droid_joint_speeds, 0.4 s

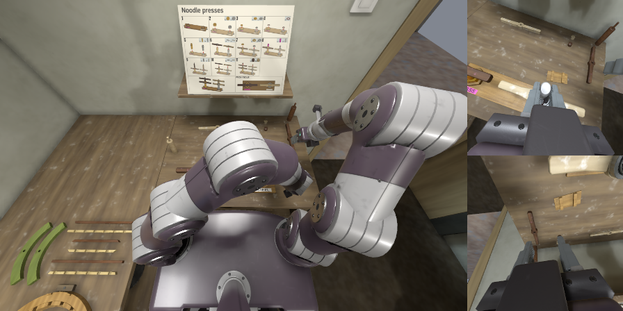R joints 21 4 25 112 36 19 122, 450 -291 210, 43 4 -90, -9 100 0, 49. L joints -70 35 -1 113 -68 50 135, 350 -144 199, 70 14 -70, 19 -98 0, 22. Torso joints 659. Base. Head 0 57. Camera 11 -2 761, 55 0 -84, 0 -100 0

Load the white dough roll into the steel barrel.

[0.00, 0.00, 0.00, 0.00, 0.00, 0.00, 0.00, 0.48, -0.04, 0.04, 0.03, -0.01, -0.01, 0.00, 0.08, 0.78, 0.000, 0.000, 0.000, 0.000, 0.00, 0.00]
